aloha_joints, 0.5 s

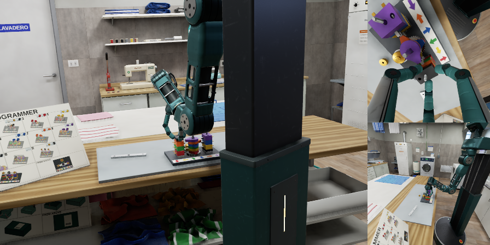R joints 10 7 115 -40 -107 -121, 396 -124 114, -1 1 -100, -6 100 1, 32, tips 0 -24 152, 20 12 152, -21 12 152. Torso joints 775. Base. Camera -602 658 473, 75 -61 -23, -64 -77 -5
[0.175, 0.129, 2.005, -0.706, -1.868, -2.112, 0.21, 0.000, -0.024, 0.152, 0.020, 0.012, 0.152, -0.021, 0.012, 0.152, 0.775, 0.000, 0.000, 0.000]

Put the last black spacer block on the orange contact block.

[0.175, 0.122, 1.992, -0.702, -1.852, -2.097, 0.11, 0.000, -0.019, 0.150, 0.017, 0.008, 0.151, -0.017, 0.007, 0.149, 0.775, 0.000, 0.000, 0.000]
